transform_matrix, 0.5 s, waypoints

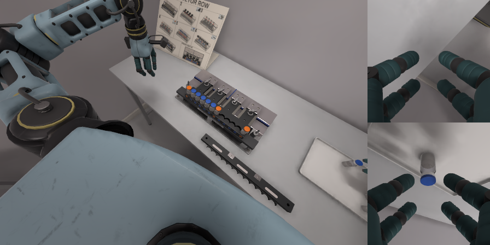R 503 -525 90, 39 26 -88, -55 84 0, 30, tips 18 -23 131, 19 24 131, -19 23 131, -19 -23 131. L 386 368 195, 0 0 -100, -89 -46 0, 20, tips 19 18 131, 19 -18 131, -19 -18 131, -19 18 131. Base. Camera 106 32 551, 38 23 -90, 52 -86 0
right matrix: -0.740 -0.546 0.393 0.503 -0.479 0.838 0.260 -0.525 -0.471 0.005 -0.882 0.090; gripper: 0.030; thumb: 0.018 -0.023 0.131; index: 0.019 0.024 0.131; middle: -0.019 0.023 0.131; ring: -0.019 -0.023 0.131
left matrix: 0.458 -0.889 0.002 0.386 -0.889 -0.458 0.000 0.368 0.001 -0.002 -1.000 0.195; gripper: 0.020; thumb: 0.019 0.018 0.131; index: 0.019 -0.018 0.131; middle: -0.019 -0.018 0.131; ring: -0.019 0.018 0.131
base: 0.000 0.000 0.000

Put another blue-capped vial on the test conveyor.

right matrix: -0.731 -0.559 0.391 0.525 -0.492 0.829 0.265 -0.512 -0.472 0.002 -0.881 0.077; middle: -0.019 0.022 0.131
left matrix: 0.458 -0.889 0.002 0.387 -0.889 -0.458 -0.002 0.368 0.002 -0.001 -1.000 0.195; index: 0.019 -0.018 0.132
base: 0.000 0.000 0.001
